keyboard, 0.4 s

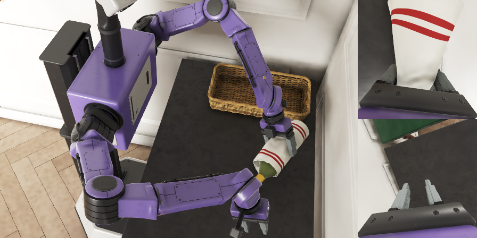R 223 1055 465, 29 95 -9, -92 31 25, 41. L 359 1110 772, 32 87 -37, 67 -49 -56, 76. Base. Camera 1992, 0 78 63, 100 0 0

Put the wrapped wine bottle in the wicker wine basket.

L> a10 r23 w30 k1 e24 x10
